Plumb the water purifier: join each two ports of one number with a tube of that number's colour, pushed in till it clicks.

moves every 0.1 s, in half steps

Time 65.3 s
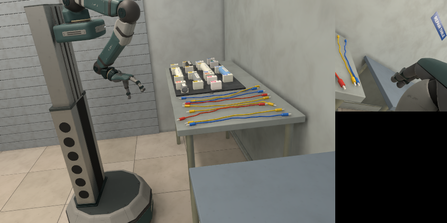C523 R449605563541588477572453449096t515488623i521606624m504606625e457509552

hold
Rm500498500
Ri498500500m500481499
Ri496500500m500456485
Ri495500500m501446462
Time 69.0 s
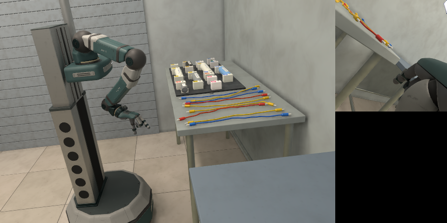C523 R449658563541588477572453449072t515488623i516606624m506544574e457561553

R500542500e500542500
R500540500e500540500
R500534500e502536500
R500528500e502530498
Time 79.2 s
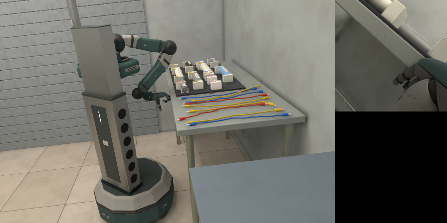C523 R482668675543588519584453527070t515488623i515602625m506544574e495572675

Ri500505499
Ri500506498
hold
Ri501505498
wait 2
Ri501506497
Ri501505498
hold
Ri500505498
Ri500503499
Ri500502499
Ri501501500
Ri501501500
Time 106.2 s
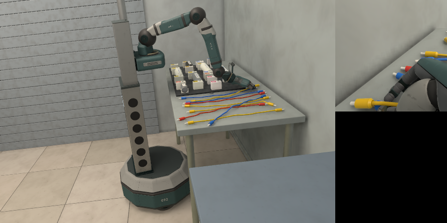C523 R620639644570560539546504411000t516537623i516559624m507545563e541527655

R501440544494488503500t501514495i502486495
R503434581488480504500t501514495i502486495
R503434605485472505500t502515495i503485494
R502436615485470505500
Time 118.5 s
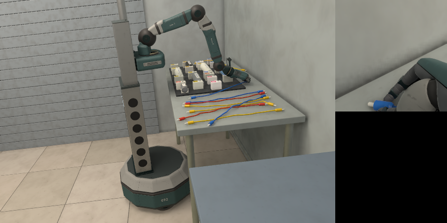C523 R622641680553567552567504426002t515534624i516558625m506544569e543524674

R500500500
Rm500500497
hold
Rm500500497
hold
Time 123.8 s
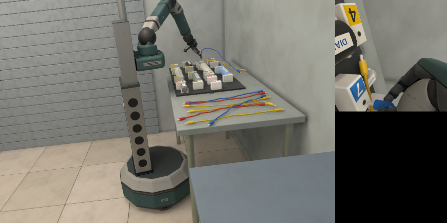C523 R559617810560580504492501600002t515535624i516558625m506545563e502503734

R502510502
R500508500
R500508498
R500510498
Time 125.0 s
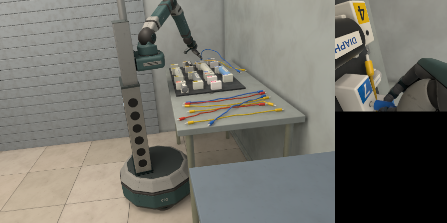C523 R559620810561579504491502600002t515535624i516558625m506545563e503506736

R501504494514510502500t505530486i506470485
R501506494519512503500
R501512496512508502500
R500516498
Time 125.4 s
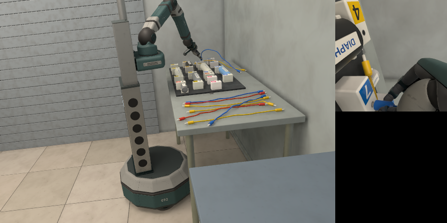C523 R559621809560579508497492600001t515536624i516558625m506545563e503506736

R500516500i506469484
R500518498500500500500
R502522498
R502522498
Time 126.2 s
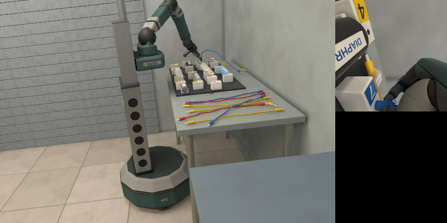C523 R559623810561579509497491600000t513536623i516558625m506545563e504508737

hold
R500504500
R500496500
R500496500
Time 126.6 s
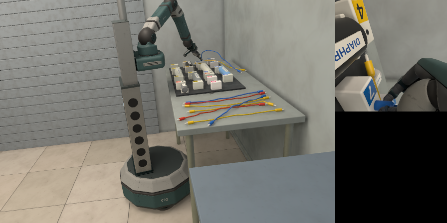C523 R559623810560579508497492600001t514536623i516558625m506545563e504508736

Rt506524490i505474488
Rt502509497i501490497
Rt499499500i500501500
Rt500497500i500503500
Rt500496500i500504500
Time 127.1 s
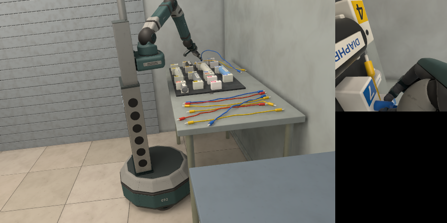C523 R559623810560579508497492600004t514533624i516561626m506545563e504507736

Rt501492500i500508499m500500502
Ri500506499m500499507
Rt501496501m500499505
Ri499501500m500499508
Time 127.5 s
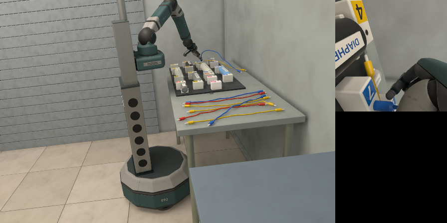C523 R559623810560579508497492600015t515526624i516567625m506544568e504507736

hold
Rm500500505
hold
hold
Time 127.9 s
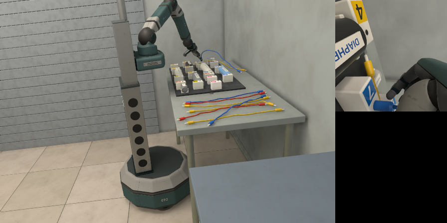C523 R559623810560579508497492600015t515526625i515568625m506543574e504507736

R481482497500498500500
R466460493500496500500
R471420495500496500500
R491390495
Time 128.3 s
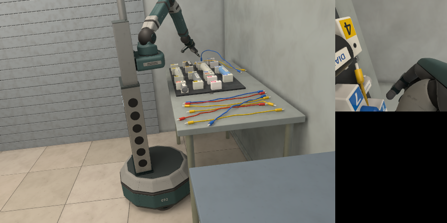C523 R554611809560579510494492600015t515526625i515568625m506543574e500500733

R516378485501506504500
R537390468499512506500t500501499i500501500
R568428444500522510500t500501500i500499501
R591468426500530514500
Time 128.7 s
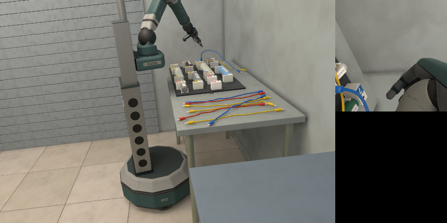C523 R563593801557582503506492599014t515527624i515568626m506543574e496488721

R606492416501534516500i500498500
R610498415501536516500
R609498411501536516500
R609500411501534516500
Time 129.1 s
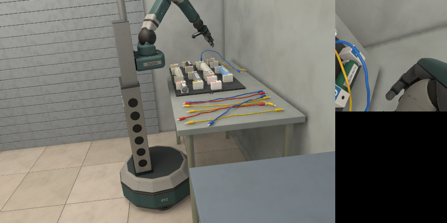C523 R585592783546589491531494595013t515527625i515567625m506543574e504488715

R607506412502534514500
R604512414502534514500
R598524417502532512500
R593536422502528512500
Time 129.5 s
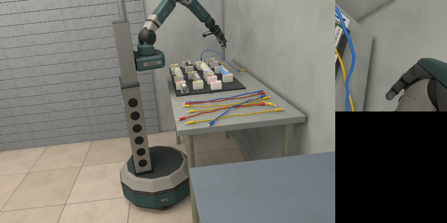C523 R604596767533593483553496585013t515527625i515567625m506543574e514493711

R582552432504526510500
R571562440503522508500
R559574450503518506500
R548582458503514506500
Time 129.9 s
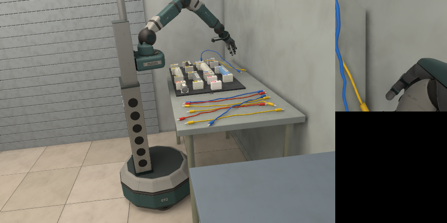C523 R618610755525595481565498576013t515527625i515567625m506543574e525504709

R539584465501512504500
R534584470501510504500
R532580473502510502500
R527570477502508502500
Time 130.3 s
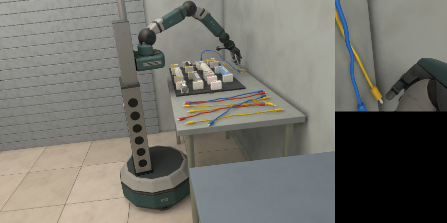C523 R625627749520596480571500571013t515527625i515567625m506543574e533517709

R516542487
R507514495500502500500
hold
hold
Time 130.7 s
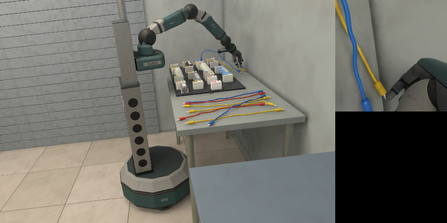C523 R626630748520596480572500570013t515527625i515567625m506543574e536522709

R498514498
R498530498
R496536499
R494530501
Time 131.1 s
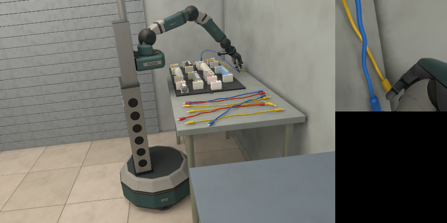C523 R626635748520596480572500570013t515527625i515567625m506543574e537525709

R495524505
R495520505500498500500
R496514503
hold
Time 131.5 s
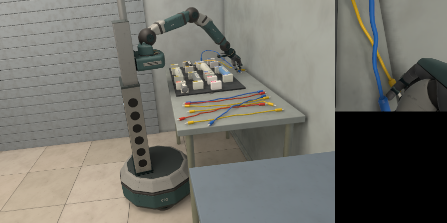C523 R625639749520596480571500570013t515527625i515567625m506543574e537528710

hold
Rt500506500i500495500
hold
Rt500506500i501495500
Rt500505500i501495500
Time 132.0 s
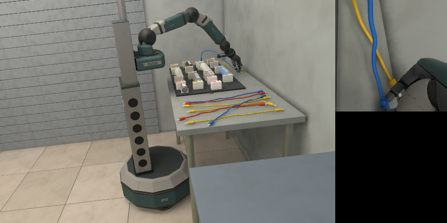C523 R625639749520596480571500570005t515533625i515562625m506543574e537528710

Rt500505500i501495500
Rt500502499i500498499
Rt500506498i500495498m500500499
Rt501510497i501491497m500500497
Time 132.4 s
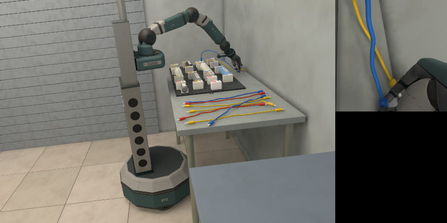C523 R625639749520596480571500570003t515534625i516560625m506544574e537528710

Rt501511496i502490497
Rt501511497i502490497m500500497
Rm500500497
Rm500500497
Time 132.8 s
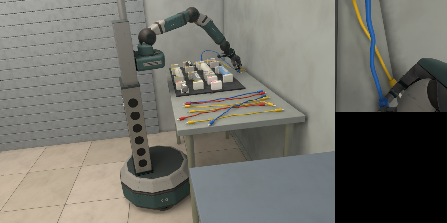C523 R625639749520596480571500570002t515535624i516560625m507544570e537528710

Rm500500497
hold
Rm500500497
hold
Rm500500497
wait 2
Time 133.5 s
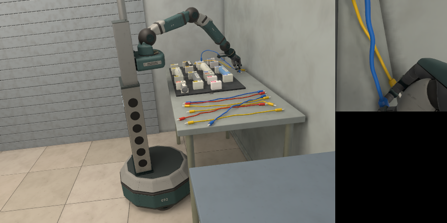C523 R625639749520596480571500570002t515535625i516560625m507544564e537528710

R502476500502502500500t502515495i502485495m500501499
R501452504504504499500t501517494i502484494m500501499
R488424526512510500500i502483494
R474410551523516502500t502518494
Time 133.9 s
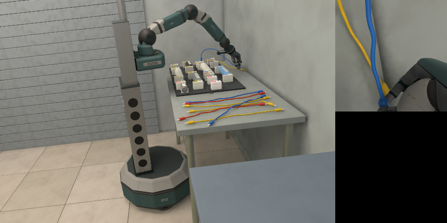C523 R624631751520597483573497568002t515535624i516559625m507545563e535521710

R466400568529520503500
R461400575533522505500
R458408582537522506500
R454416591542524507500
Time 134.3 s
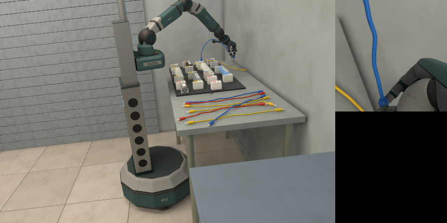C523 R616611766516599503583485554001t515536625i516560625m507545563e526508712

R449432599546524509500
R446448604549524512500
R444472606551524514500
R445488608554522518500
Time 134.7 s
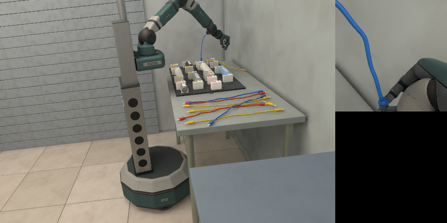C523 R606599788511593534592477532001t515536625i516560625m507545563e519503717

R445504608554520520500
R446514606552518522500
R449526599548516523500
R452534593546514521500
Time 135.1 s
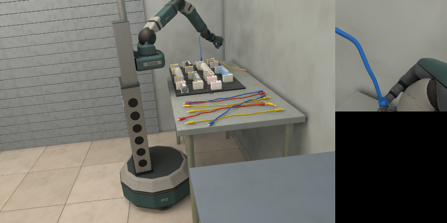C523 R595601810505577564598484512001t515536625i516560625m507545563e516509726

R458544582542512520500
R464550569535508519500
R477556544522506513500
R489554520511502506500
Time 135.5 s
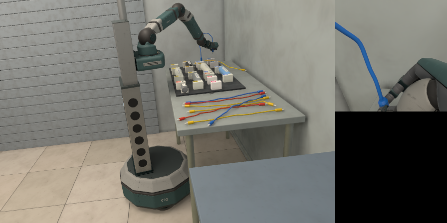C523 R587610825501560580600495503001t515536625i516560625m507545563e516520735

R497534505
hold
R500500498
hold
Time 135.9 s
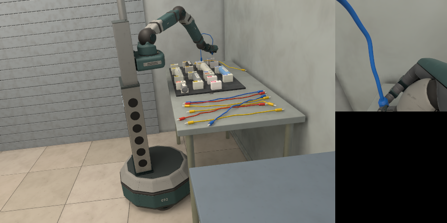C523 R587615826501559581600495503001t515536624i516560625m507545563e517524736

hold
hold
R501510496
R501518496
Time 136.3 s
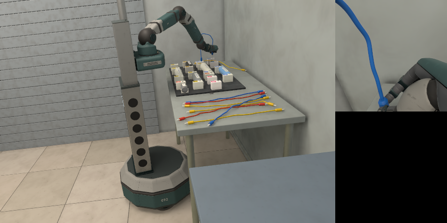C523 R587615826501559581600495503001t515536624i516560625m507545563e517525736

R501520496500500500500
R502516498
R502512498
R500510500
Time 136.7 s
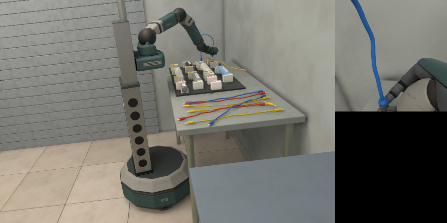C523 R587619825501559581600495502001t515536624i516560625m507545563e518527736

R500510500502500498500
R498510498501498496500
R500508498499498496500
hold
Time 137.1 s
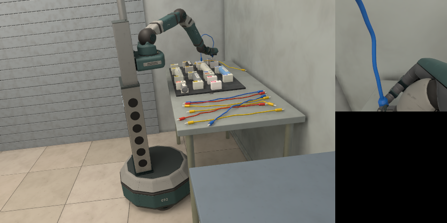C523 R587620825502558581600493503001t516536625i516560625m507545563e518529737

Rt500516494
R500504500500500500500
hold
R498504500500500498500t501520492i504479491
R496506499500496488500t502529486i506470485
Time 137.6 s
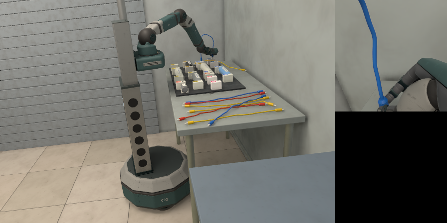C523 R587620825502558581600491503001t516536624i516559625m507545563e518529737

R494506499500492478500t502530486i506469485
R496510499499494482500t502530486i506469484
R498514500
R500520500
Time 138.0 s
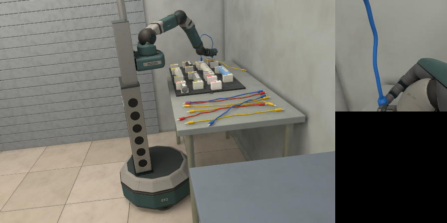C523 R586622825505558581598481507000t517537624i516559625m507545563e518531737

R500518500
R500522498
R500524500
hold
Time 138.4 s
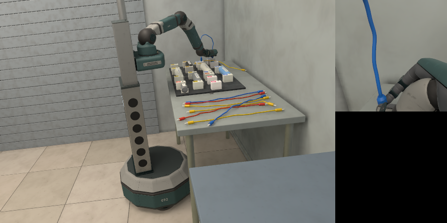C523 R587624825506557582598481506000t519538624i516559625m507545563e519533738

Rt498528487
hold
hold
R500504500
R500496500
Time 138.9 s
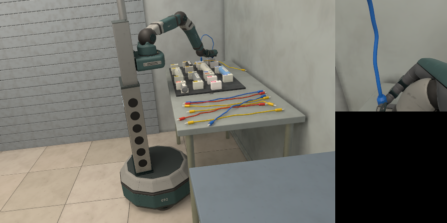C523 R587624825506558582598481506000t519538624i516559625m507545563e519533738

R502496500
Rt498522491i505475489
Rt499508497i501491497
R500498500t501499500i500501500
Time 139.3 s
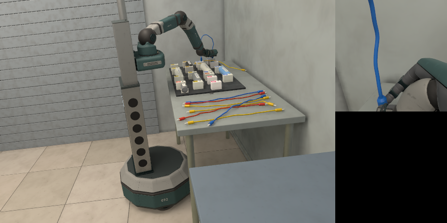C523 R587623825505558581598482507000t518537624i516560625m507545563e519532738

Rt501497500i500503500
Rt501496500i500505500
Rt499490500i500508500m500498503
Rt498491500m500499507
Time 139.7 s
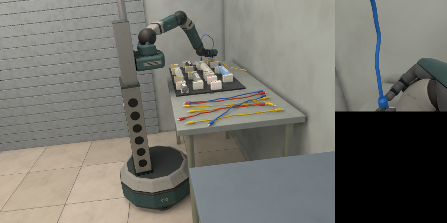C523 R587623825506558581598481507011t518529624i516567625m507543565e519532737

Rt497495500i499502500
Rm500500506
Ri500499500m500500502
Rm499500502
Rm499500502
hold
Rm500500502
hold
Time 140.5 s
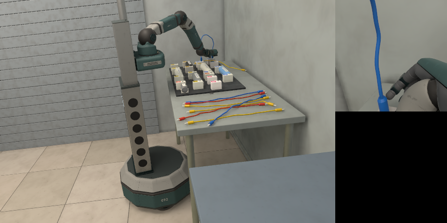C523 R587623825506558581598482507014t515527624i515568626m506543573e519532737

R499498496
R500488478498502498500
R505474457493502495500t500499500
R522460438477498485500
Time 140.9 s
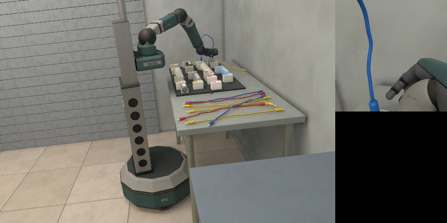C523 R587620819508561579598479506014t515526624i515568626m506543574e519528736

R541452429462494476500
R555452424451490473500
R555458424447488474500
R555466424447486474500
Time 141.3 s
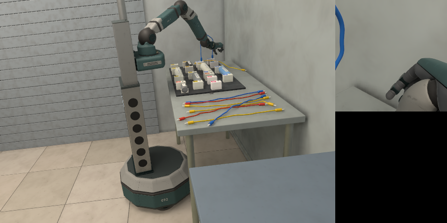C523 R598612803516582555591466523015t515526624i515568626m506543574e520515727

R556474422448484476500
R558482422448482478500
R558488422448482478500
R556496422448480480500
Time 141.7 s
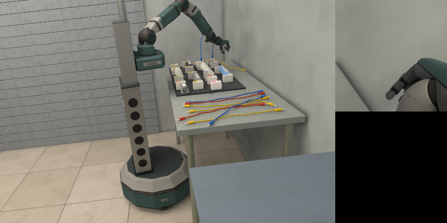C523 R610609786526593526581465547015t515526624i515568626m506543574e523510720

R558502422446478482500
R560512419447476484500
R558526420449474486500
R555542424451474488500
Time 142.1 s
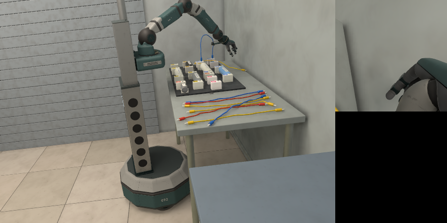C523 R622612769534594496568479570015t515526624i515568626m506543574e527511715

R550558431456476491500
R543570440464480492500
R534576450471482495500
R529574457475484496500
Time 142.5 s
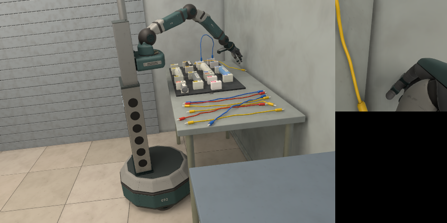C523 R630627757540589478556495583015t515526624i515568626m506543574e534522712

R525562466479486497500
R515538479488492498500
hold
hold
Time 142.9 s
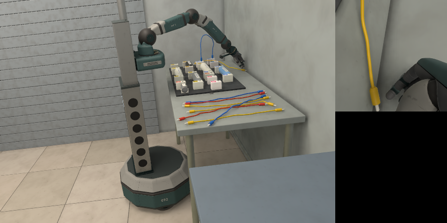C523 R633633753542587474552501586015t515526624i515568626m506543574e537530711

hold
R504508512502500500500
R510516523
R510524523
